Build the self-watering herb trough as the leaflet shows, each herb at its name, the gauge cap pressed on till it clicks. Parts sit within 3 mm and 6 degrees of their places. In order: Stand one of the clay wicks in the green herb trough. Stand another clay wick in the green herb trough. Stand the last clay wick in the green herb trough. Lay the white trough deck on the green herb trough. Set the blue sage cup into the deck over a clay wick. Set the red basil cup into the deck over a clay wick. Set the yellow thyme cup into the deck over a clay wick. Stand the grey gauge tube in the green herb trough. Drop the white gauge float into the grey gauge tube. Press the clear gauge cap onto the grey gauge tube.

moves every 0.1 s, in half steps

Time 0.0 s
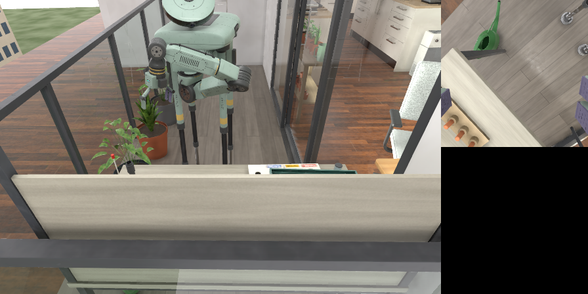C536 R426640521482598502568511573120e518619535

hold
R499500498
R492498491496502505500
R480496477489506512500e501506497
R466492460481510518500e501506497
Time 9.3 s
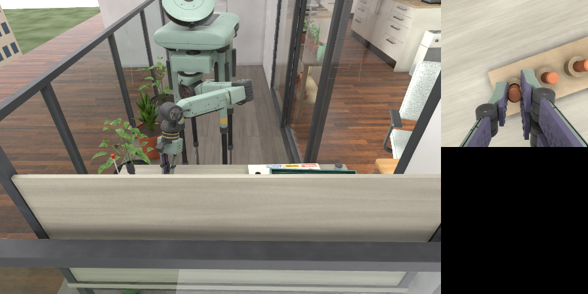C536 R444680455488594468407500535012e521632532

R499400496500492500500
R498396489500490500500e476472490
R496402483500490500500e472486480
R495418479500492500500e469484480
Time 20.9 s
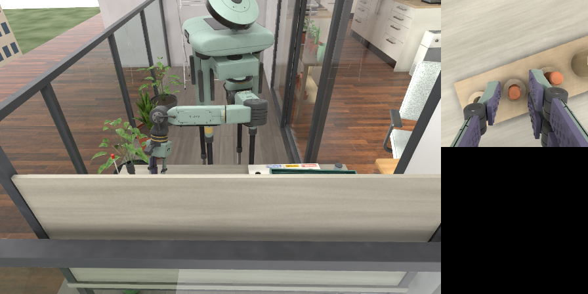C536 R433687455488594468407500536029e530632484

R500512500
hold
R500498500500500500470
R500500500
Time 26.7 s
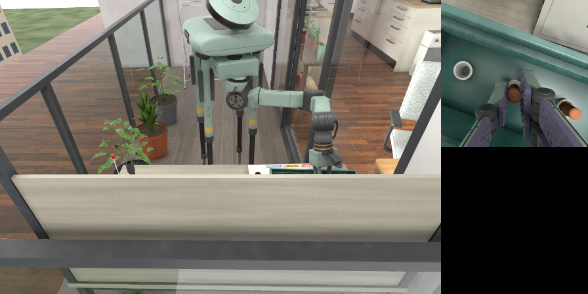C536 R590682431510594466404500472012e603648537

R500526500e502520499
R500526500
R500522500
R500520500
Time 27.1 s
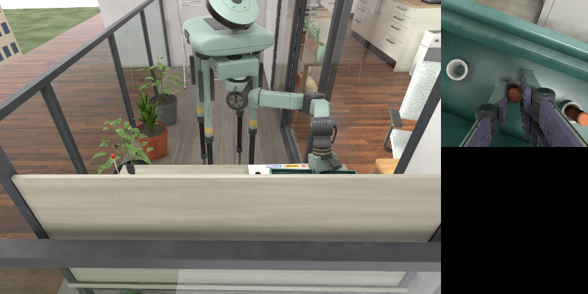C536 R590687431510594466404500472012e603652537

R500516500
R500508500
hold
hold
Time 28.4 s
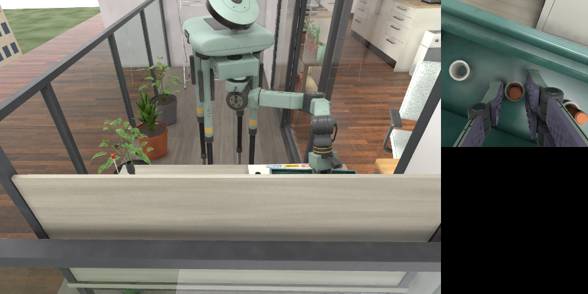C536 R590683431510594466404500472024e603649537

R480398509502506499500
R452406518500508500500
R426430530500510500500
R408456538500512500500
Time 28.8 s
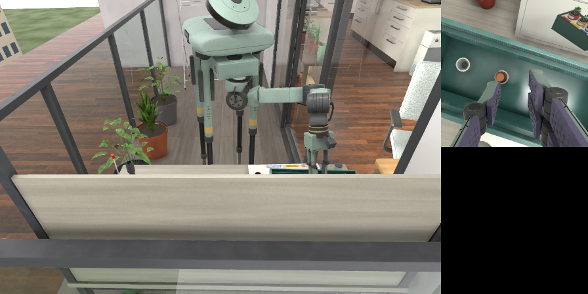C536 R581664435508594466403500477030e601639536

R395472542500512500500
R393488541500512500500e497494495
R391498542501512502500e494498487
R390504541501514502500e492500481
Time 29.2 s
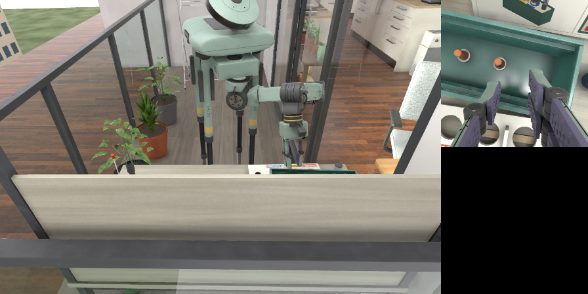C536 R559660443506593465401500485030e600637536

R389506539501514502500e487490477
R389506536501512502500e484488472
R388508535501512502500e478486464
R384508532501514502500e475490456
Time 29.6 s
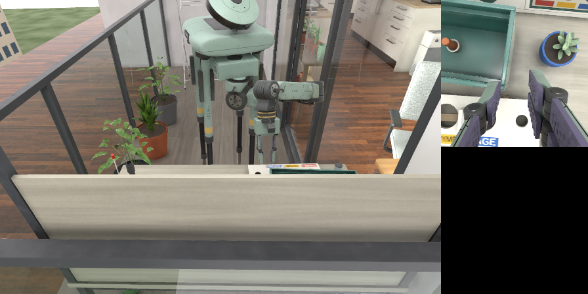C536 R536661451502594465400501495030e597635531

R386508528501512502500
R389510525501512502500
R385510522501512502500
R385508520500512500500
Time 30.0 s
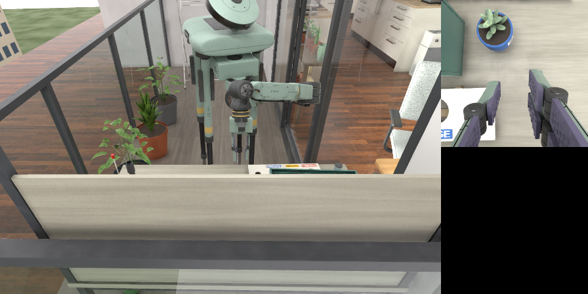C536 R512663457499594465400500503030e589631520

R386506517500512500500
R385506512501514502500
R385508508501514502500e427486436
R387508504498512501500e421490437
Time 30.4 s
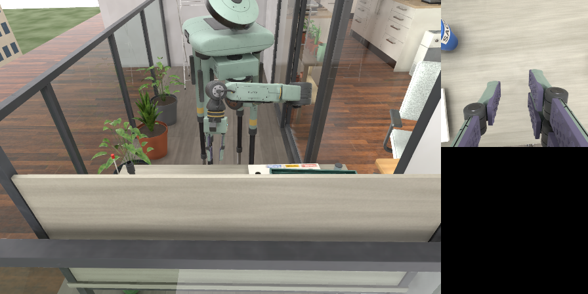C536 R489664459496594465401501512030e575626507

R383508502498512501500
R384506499499512503500
R386506495501514502500
R386508495500514500500
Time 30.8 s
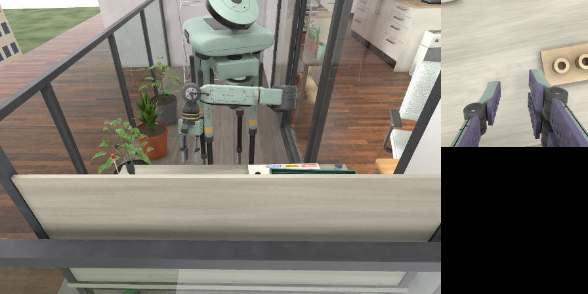C536 R464666459493594466402500521030e556623495

R385510494498512501500
R383512492498512501500
R387514490498512501500
R390520490499512503500e406518475
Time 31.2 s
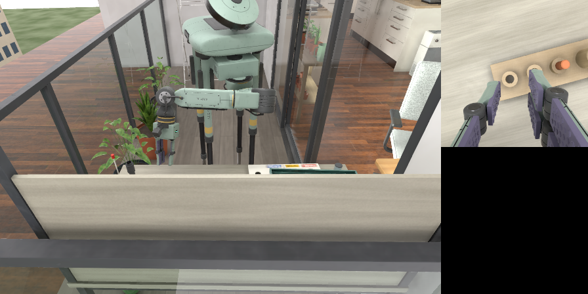C536 R440668458491594467404501529030e535622488

R394528490499512503500e408526478
R421538491498510501500
R451542492
R479530495
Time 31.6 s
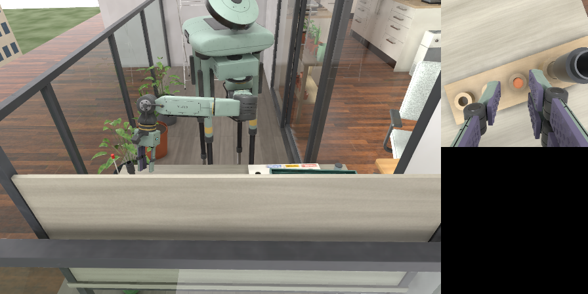C536 R423676456488594467407501535030e519627485

hold
hold
hold
R501524497
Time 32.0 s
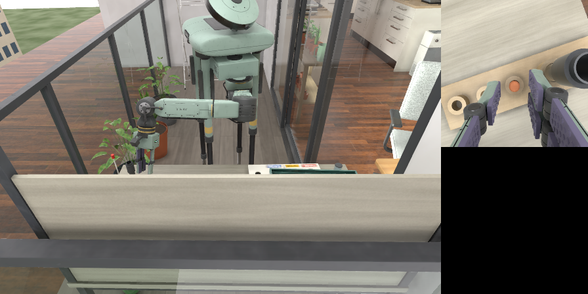C536 R422677456488594467407500536030e519628484

R499546496
R498556494
R497548495
R499530498500502500500
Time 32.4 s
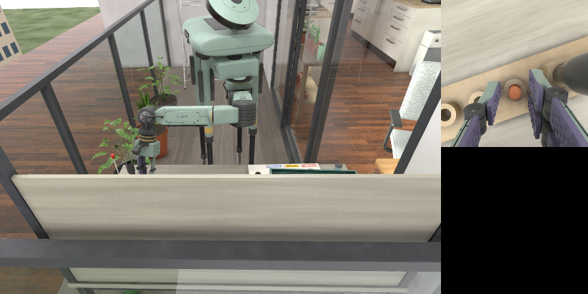C536 R422687455488594467406500535030e519632483

R500512500
hold
R500500500500500500470
hold
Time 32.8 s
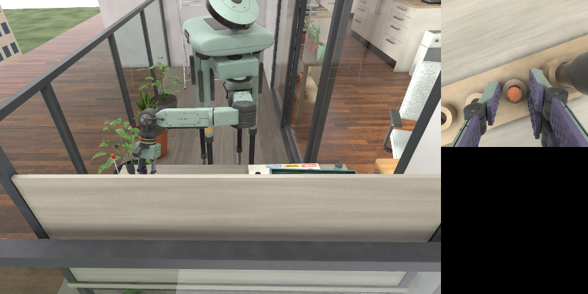C536 R422688455487594467407500536029e519633483

hold
hold
hold
hold
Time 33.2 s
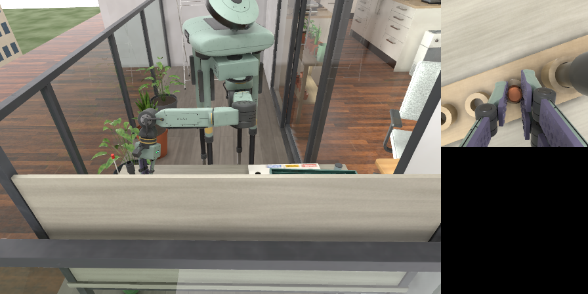C536 R422688455488594467407500536013e519633483

hold
hold
hold
hold
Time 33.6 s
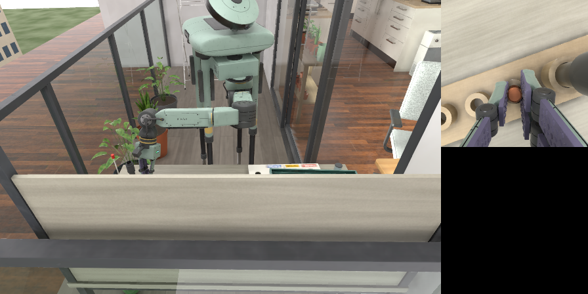C536 R422688455488594467407500536012e519633483

R500468500
R502436499500498500500
R504404499500494500500
R508394502500492500500e493458514
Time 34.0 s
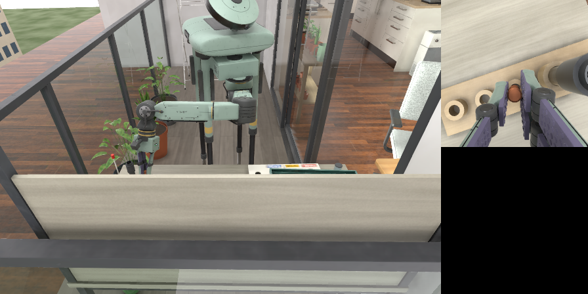C536 R422677455488593467406500535012e519628484

R514390503500490500500e494476509
R523392502500488500500e497476509
R534396501500488500500
R548398504499488498500
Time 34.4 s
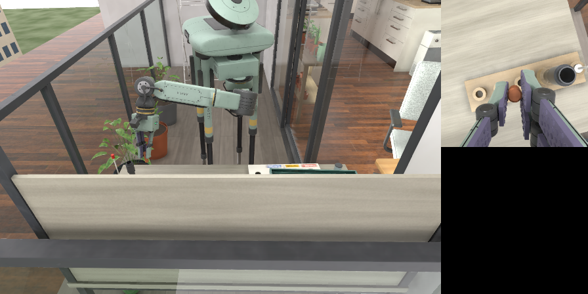C536 R427654455490593466404500527012e519621487

R567412506499488498500
R581430506502488499500
R595450505502486499500
R604468507502486499500e582492517
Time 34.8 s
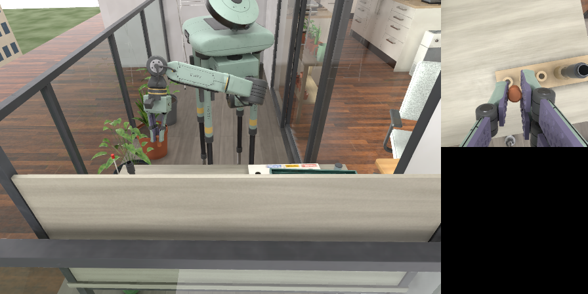C536 R443638457493593465402500519012e530613492

R612486509500488500500e592504518
R617500505502488499500e597512522
R616512504502488499500e594518525
R613516503502488499500e595512537
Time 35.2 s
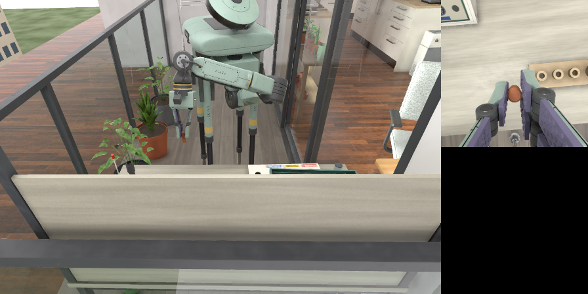C536 R466637458496593464401499510012e550615496

R615522502502486499500e595512544
R614524500502486499500e590520543
R611524500502488499500e583530541
R611524497502488499500
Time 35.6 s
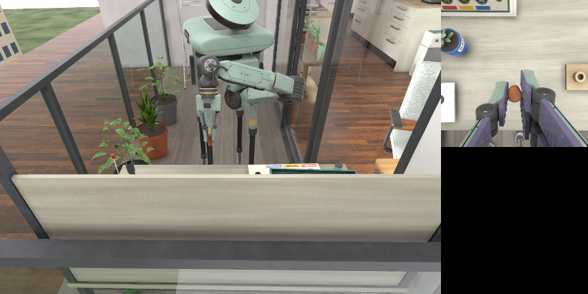C536 R490641458499593464400499501012e570620505

R612524494502488499500
R611524493501488497500e571524558
R611524490499488498500e566522562
R612522487500488500500e560510571
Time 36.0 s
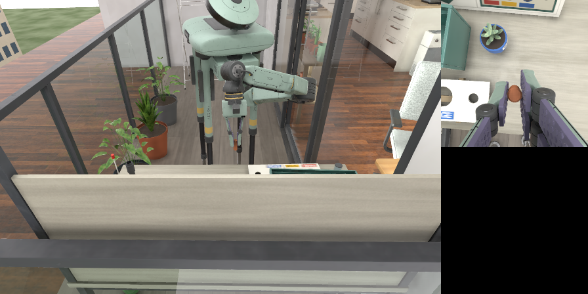C536 R510646457502594465400500494012e585625517

R611522483500488500500e553502575
R612522480500486500500
R611522478500486500500
R607524476500488500500
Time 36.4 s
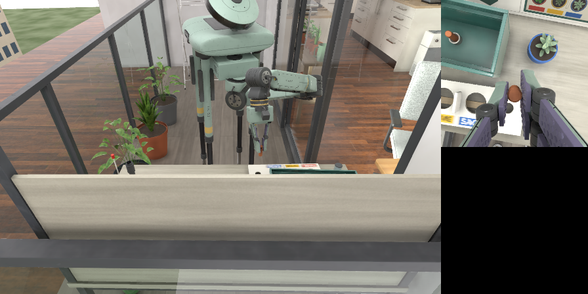C536 R533650454505594465401499485012e595629530

R607524473501488497500
R606522472499488498500
R608522470499488498500
R609524468499488498500
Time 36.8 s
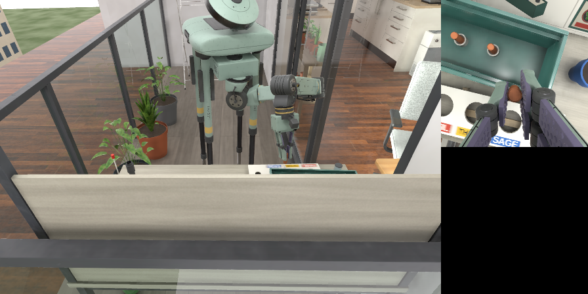C536 R559656447508594466403500475012e600634537

R606524467500488500500
R605524465500488500500
R603526464499488498500
R603530464499488498500
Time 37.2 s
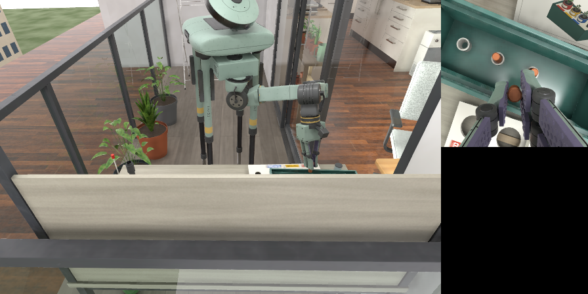C536 R581661440511594467406500467012e602638539

R602536462499486498500e502524492
R601540463499486498500e500526486
R590552466499488498500
R578562469499490498500
